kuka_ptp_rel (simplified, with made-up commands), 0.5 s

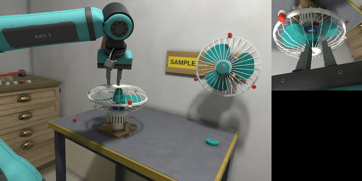R joints 44 -40 119 33 98 -83, 278 -42 1081, 38 37 -84, -70 71 0, 24. Camera -216 -491 1185, 80 56 -20, 58 -81 6

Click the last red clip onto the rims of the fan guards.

PTP_REL {A1 -19.42, A2 -1.58, A3 -0.75, A4 -8.23, A5 -6.52, A6 20.05}
GRIP(26.9)
